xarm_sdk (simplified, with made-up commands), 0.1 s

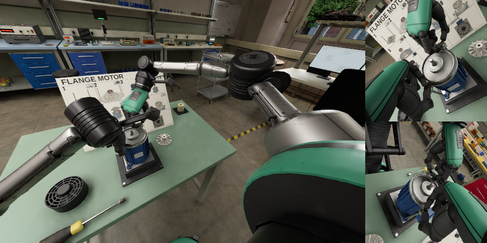R 522 -130 164, -1 0 -100, -52 85 1, 1, tips 18 33 106, 19 55 108, 7 44 74, -10 40 66, -21 39 60. L 437 -41 164, 0 0 -100, -100 3 0, 0, tips 18 -35 106, 18 -57 108, 6 -43 74, -10 -40 66, -21 -39 60. Base. Head -33 32. Camera 136 -49 492, 62 -47 -63, -55 -83 8
right.set_servo_cartesian([521.7, -130.1, 164.1, 179.6, -0.2, -148.7])
right.set_gripper_position(10)
right.move_thumb(17.7, 33.3, 105.9)
right.move_index(18.7, 55.4, 108.2)
right.move_middle(6.6, 43.6, 73.9)
right.move_ring(-10.3, 40.1, 66.0)
right.move_little(-21.1, 39.1, 59.6)
left.set_servo_cartesian([437.3, -40.9, 163.6, -179.7, 0.2, -91.7])
left.set_gripper_position(2)
left.move_thumb(17.6, -35.0, 106.0)
left.move_index(18.4, -57.3, 108.2)
left.move_middle(6.1, -43.2, 74.2)
left.move_ring(-10.0, -40.1, 65.9)
left.move_little(-21.5, -38.7, 59.7)
base.move(0.0, 0.0, 0.0)
head.move(-33.4, 32.4)

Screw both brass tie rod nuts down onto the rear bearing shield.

right.set_servo_cartesian([522.8, -130.8, 163.7, 179.9, -0.6, -158.7])
right.set_gripper_position(0)
right.move_thumb(18.7, 40.3, 102.9)
right.move_index(19.7, 49.4, 104.2)
right.move_middle(6.6, 43.6, 70.9)
right.move_ring(-10.3, 40.1, 63.0)
right.move_little(-21.1, 39.1, 57.6)
left.set_servo_cartesian([437.0, -41.8, 162.2, -179.7, 0.2, -102.2])
left.set_gripper_position(0)
left.move_thumb(17.6, -40.0, 103.0)
left.move_index(19.4, -51.3, 104.2)
left.move_middle(6.1, -43.2, 71.3)
left.move_ring(-10.0, -40.1, 63.0)
left.move_little(-20.6, -38.8, 56.9)
base.move(0.1, 0.1, 0.0)
